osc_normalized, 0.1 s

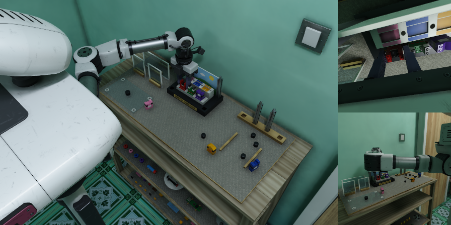R 756 120 76, -1 -1 -100, 1 -100 1, 37. Base. Camera 65 -507 946, 45 48 -75, 70 -72 -4

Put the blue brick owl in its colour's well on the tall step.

[-0.003, -0.012, 0.067, -0.001, 0.000, -0.014, 0.33, 0.000, 0.000, 0.000]
